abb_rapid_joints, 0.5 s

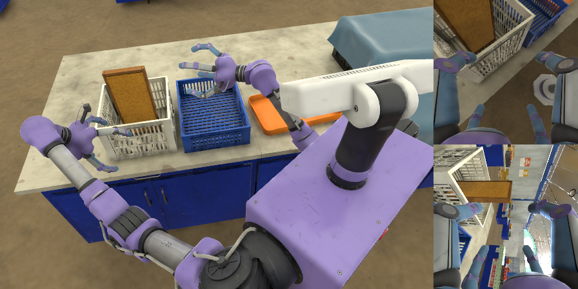R joints 17 14 119 57 -64 47, 716 -192 1209, 89 44 -12, 39 -59 71, 134, tips 0 -78 179, 77 0 179, 0 76 179, -76 0 179. L joints 56 10 58 98 -137 120, 761 201 1063, 9 -61 -79, -53 -70 48, 169, tips 0 95 179, 94 0 179, 0 -94 179, -94 0 179. Camera -63 362 1854, 51 -42 -75, -68 -73 -5
T_ROB_R: MoveAbsJ [17.3,14.0,119.0,56.9,-63.6,47.4], vmax, fine, tool0;
T_ROB_R: g_MoveTo 134.4;
T_ROB_R: Set_thumb [0.0,-77.9,178.8];
T_ROB_R: Set_index [76.6,0.0,179.0];
T_ROB_R: Set_middle [0.0,76.2,179.0];
T_ROB_R: Set_ring [-76.1,0.0,179.1];
T_ROB_L: MoveAbsJ [56.2,9.9,57.7,98.0,-137.1,120.5], vmax, fine, tool0;
T_ROB_L: g_MoveTo 169.3;
T_ROB_L: Set_thumb [0.0,95.1,178.7];
T_ROB_L: Set_index [93.8,0.0,179.0];
T_ROB_L: Set_middle [0.0,-93.8,179.0];
T_ROB_L: Set_ring [-93.6,0.0,179.0];

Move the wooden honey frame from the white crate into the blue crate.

T_ROB_R: MoveAbsJ [35.0,-0.6,99.9,57.3,-80.4,43.4], vmax, fine, tool0;
T_ROB_R: g_MoveTo 100.2;
T_ROB_R: Set_thumb [0.0,-59.4,178.8];
T_ROB_R: Set_index [58.3,0.0,179.1];
T_ROB_R: Set_middle [0.0,58.0,179.1];
T_ROB_R: Set_ring [-58.0,0.0,179.1];
T_ROB_L: MoveAbsJ [43.9,19.3,57.6,119.3,-133.8,103.4], vmax, fine, tool0;
T_ROB_L: g_MoveTo 156.0;
T_ROB_L: Set_thumb [0.0,89.1,178.8];
T_ROB_L: Set_index [86.1,0.0,179.0];
T_ROB_L: Set_middle [0.0,-85.6,178.9];
T_ROB_L: Set_ring [-85.9,0.0,178.9];
